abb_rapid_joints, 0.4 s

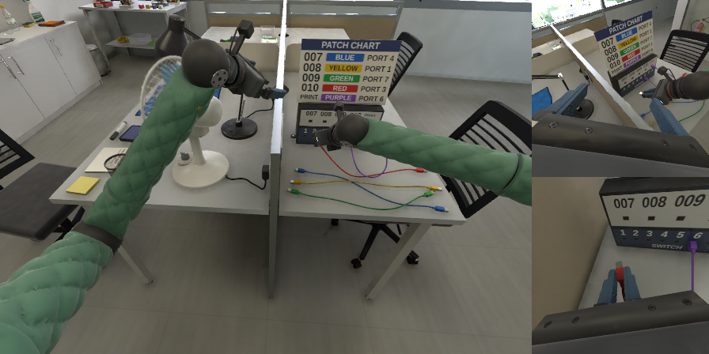R joints 66 54 -76 112 -144 55 54, 855 -223 123, 73 19 -65, 26 -97 0, 13. L joints 50 19 -35 122 -145 79 -1, 774 -32 375, 72 -56 -42, -70 -62 -36, 110. Torso joints 612. Base. Camera 146 -6 626, 72 -3 -69, -4 -100 0
T_ROB_R: MoveAbsJ [65.6,54.0,-75.9,112.5,-143.6,55.5,54.0], vmax, fine, tool0;
T_ROB_R: g_MoveTo 12.7;
T_ROB_L: MoveAbsJ [49.6,19.4,-34.6,122.3,-144.6,79.5,-0.6], vmax, fine, tool0;
T_ROB_L: g_MoveTo 110.0;
Set_torso [612.4];
Set_base [0.0,0.0,0.0];

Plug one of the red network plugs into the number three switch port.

T_ROB_R: MoveAbsJ [63.3,49.4,-75.3,104.9,-152.7,63.9,67.2], vmax, fine, tool0;
T_ROB_R: g_MoveTo 0.0;
T_ROB_L: MoveAbsJ [49.6,19.4,-34.6,122.3,-144.6,79.4,-0.6], vmax, fine, tool0;
